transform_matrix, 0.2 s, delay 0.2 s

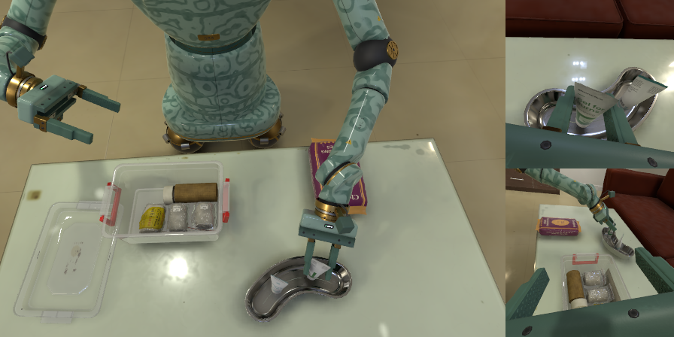R 514 -198 310, 29 89 -35, 91 -15 38, 110. L 784 213 102, 75 -23 -62, -30 -95 -1, 35. Camera 924 75 798, -50 2 -87, 7 100 -1
right matrix: -0.289 0.914 0.286 0.514 0.426 -0.145 0.893 -0.198 0.858 0.380 -0.347 0.310; gripper: 0.110
left matrix: 0.585 -0.305 0.752 0.784 -0.194 -0.952 -0.235 0.213 0.788 -0.009 -0.616 0.102; gripper: 0.035

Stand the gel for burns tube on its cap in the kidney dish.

right matrix: -0.290 0.913 0.287 0.514 0.425 -0.145 0.893 -0.198 0.857 0.381 -0.346 0.310
left matrix: 0.585 -0.304 0.752 0.783 -0.194 -0.953 -0.234 0.213 0.787 -0.009 -0.616 0.073; gripper: 0.029
